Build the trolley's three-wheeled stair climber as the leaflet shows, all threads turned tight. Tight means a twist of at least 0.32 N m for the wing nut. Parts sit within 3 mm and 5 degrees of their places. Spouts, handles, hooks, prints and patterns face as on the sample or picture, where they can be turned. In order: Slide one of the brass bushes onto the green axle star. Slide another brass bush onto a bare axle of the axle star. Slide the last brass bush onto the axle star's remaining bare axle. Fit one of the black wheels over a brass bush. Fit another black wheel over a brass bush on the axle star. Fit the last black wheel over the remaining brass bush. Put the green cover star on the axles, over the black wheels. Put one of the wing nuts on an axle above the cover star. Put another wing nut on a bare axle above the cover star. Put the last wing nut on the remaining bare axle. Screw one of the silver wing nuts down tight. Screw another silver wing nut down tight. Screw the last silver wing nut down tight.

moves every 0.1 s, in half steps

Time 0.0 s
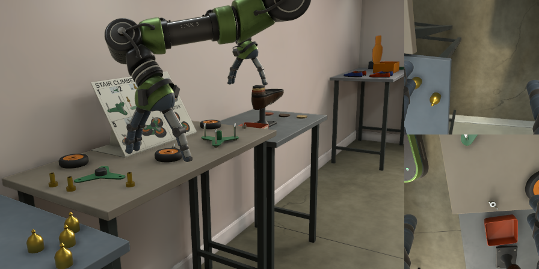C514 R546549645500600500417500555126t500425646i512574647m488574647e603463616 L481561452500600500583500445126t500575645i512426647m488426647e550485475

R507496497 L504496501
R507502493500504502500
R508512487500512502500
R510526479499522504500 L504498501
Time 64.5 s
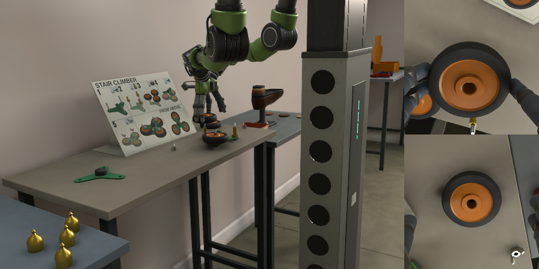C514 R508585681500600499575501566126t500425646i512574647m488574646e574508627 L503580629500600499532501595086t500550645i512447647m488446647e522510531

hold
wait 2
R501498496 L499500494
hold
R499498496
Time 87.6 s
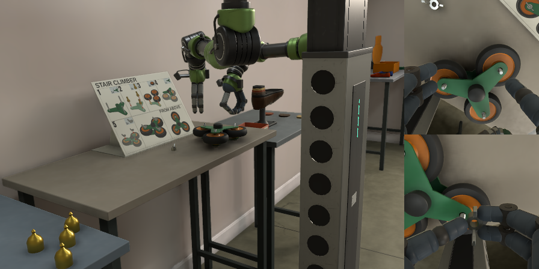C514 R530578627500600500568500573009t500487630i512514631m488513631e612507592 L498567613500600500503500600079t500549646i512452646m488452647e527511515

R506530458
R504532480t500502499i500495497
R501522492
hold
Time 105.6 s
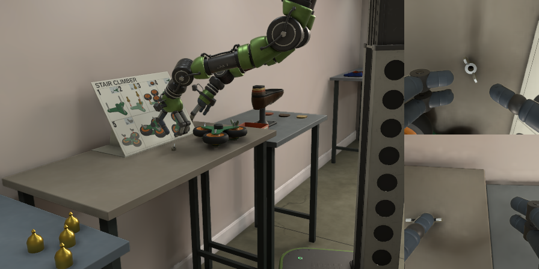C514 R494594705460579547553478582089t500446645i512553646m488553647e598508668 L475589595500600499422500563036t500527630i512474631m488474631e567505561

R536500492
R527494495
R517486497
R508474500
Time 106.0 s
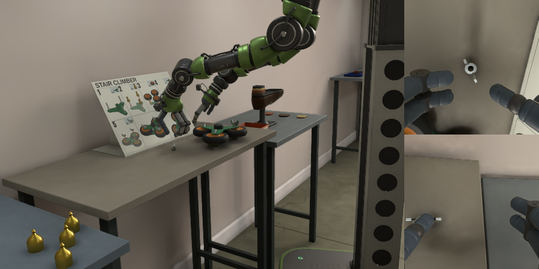C514 R497593704460579547553478582090t500446645i512553646m488553647e604509667 L475589595500600499422500563036t500527630i512474631m488474631e567505561

R502466498500502500500
R500470498496506499500
R501476496492512499500
R497482493486522497500
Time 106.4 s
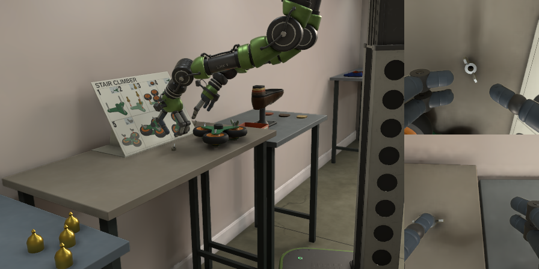C514 R497589703463580547556479580090t500446645i512553646m488553647e605510666 L475589595500600499422500563036t500527630i512474631m488474631e567505561

R493484493482530497500
R490488490478536498500
R490492488476538498500
R488494486476538498500
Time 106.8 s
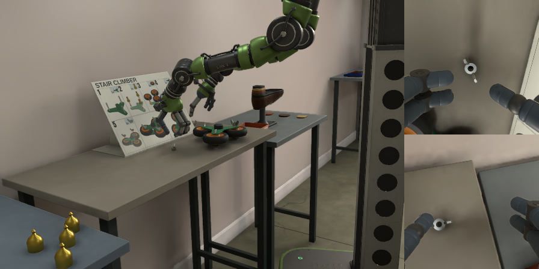C514 R496587702473586543570488570090t500446645i512553646m488553647e603509666 L475589595500600499422500563036t500527630i512474631m488474631e567505561

R488496486476538498500
R488498486474540497500
R488498486474540497500
R488500486474540497500
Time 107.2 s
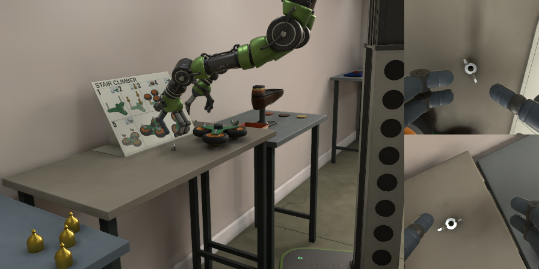C514 R494587700483592535584495554090t500446645i512553646m488553647e598508667 L475589595500600499422500563036t500527630i512474631m488474631e567505561

R488502486474540495500
R488500486474540497500
R488500486474540497500
R490500488476540498500
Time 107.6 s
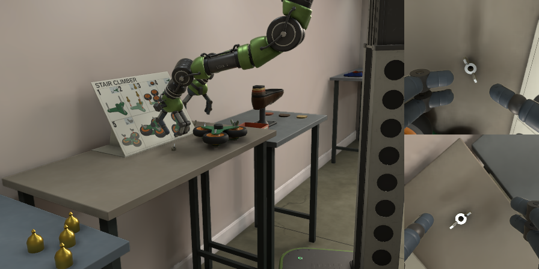C514 R492588697491597524594500534090t500446645i512553646m488553647e594507668 L475589595500600499422500563036t500527630i512474631m488474631e567505561

R490502488476538496500
R490504488476538496500
R490502488474540497500
R492502488474540497500
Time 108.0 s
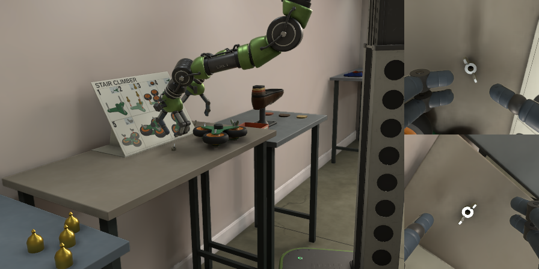C514 R490589695497599512599501513090t500446645i512553646m488553647e589505669 L475589595500600499422500563036t500527630i512474631m488474631e567505561

R492502490476538498500
R493502493480532498500
R497500495484526497500
R498498498490516498500
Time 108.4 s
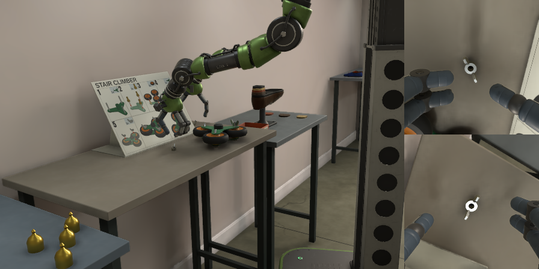C514 R489589694500600501600500495090t500446645i512553646m488553647e586504670 L475589595500600499422500563036t500527630i512474631m488474631e567506561

hold
hold
hold
hold
Rt500509500i500491500m500492500 L500512498502498500500
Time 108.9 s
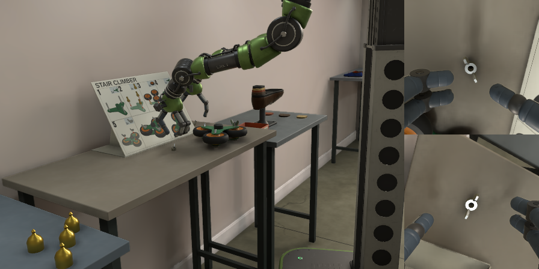C514 R489589694500600500600500493089t500446645i512552646m488553647e585503671 L475589595500600500422500563036t500527630i512474631m488474631e567506561

Rt500512495i500487494m500488496 L498528498
Rt500512493i500487492m500489494 L498540498
Rt500514485i500486485m500487486 L498544498
Rt500513488i500488489m500488487 L498544500
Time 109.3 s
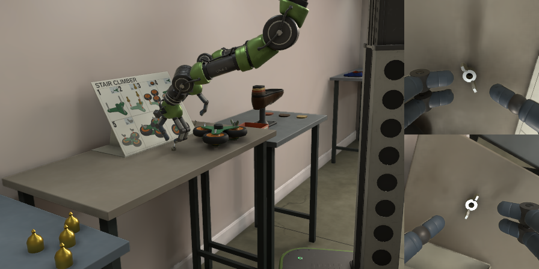C514 R489589694500600500600500493058t500461637i512536637m488538640e585503671 L474595595500600500422500562036t500527630i512474631m488474631e565504562

R502500498t500511492i500490493m500489491 L500542498
R500512498t500500499i500501499m500501500 L500532500
R500528498t500505498i500496499m500497498 L502524498
R498538498t500502499i500499500m500498499
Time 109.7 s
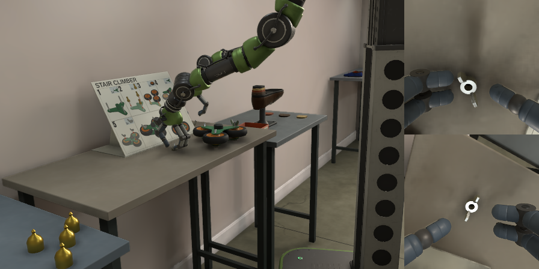C514 R489592694500600500600500493040t500471630i512528631m488529631e584503671 L474601595500600500422500562036t500527630i512474631m488474631e561503563

R498544498t500505498i500496499m500495498
R498544498t500501500i500499500m500498500
R500542498
R500532500
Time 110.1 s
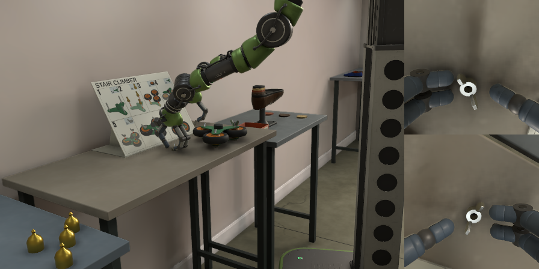C514 R488599693501600500600499493036t500473629i512526631m488527631e579500672 L474602595500600500422500562036t500527630i512474631m488474631e560502563

R502522500
R502512500
hold
hold
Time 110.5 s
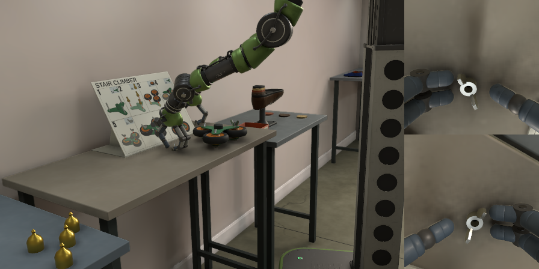C514 R488602693500600500600500493036t500473629i512526631m488527631e576498673 L474602595500600500422500562036t500527630i512474631m488474631e560502563

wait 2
Rt500505500i500495500m500495500
hold
Rt500505500i500495500m500495500
Rt500505500i500495500m500495500
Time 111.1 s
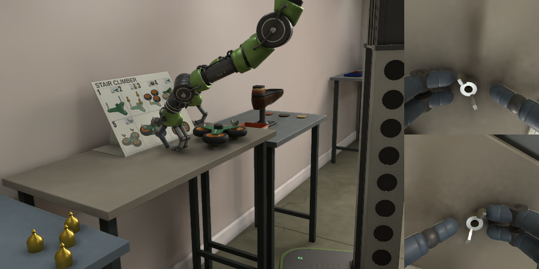C514 R488602693500600500600500493027t500478629i512522631m488522631e576498673 L474602595500600500422500562036t500527630i512474631m488474631e560502563

Rt500505500i500495500m500495500
Rt500505500i500495500m500495500
Rt500505500i500495500m500495500
Rt500505500i500495500m500495500
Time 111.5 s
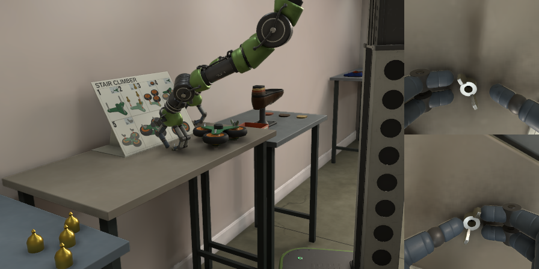C514 R488602693500600500600500493015t500484629i512516631m488516631e576498673 L474602595500600500422500562036t500527630i512474631m488474631e560502563

Rt500505500i500495500m500495500
R504500499t500505500i500495500m500495500
R504502499t500499500i500500499m500495500
Ri500500499m500495500
